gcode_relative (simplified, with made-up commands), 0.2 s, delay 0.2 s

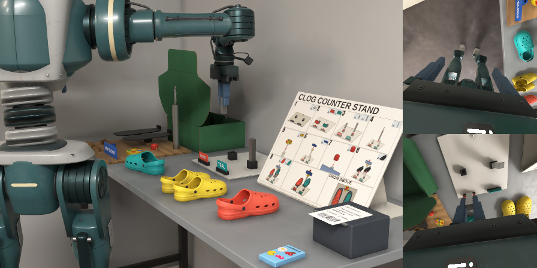R 395 -504 1015, 1 1 -100, -88 -47 -1, 15. L 272 51 1077, 0 0 -100, 0 -100 0, 110. Base. Camera -1431 -456 1294, 98 1 -21, 1 -100 -1

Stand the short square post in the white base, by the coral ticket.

T1 G91 G1 X4.5 Y-3.5 Z-13.8 A0.0 B0.0 C0.0 S0.2
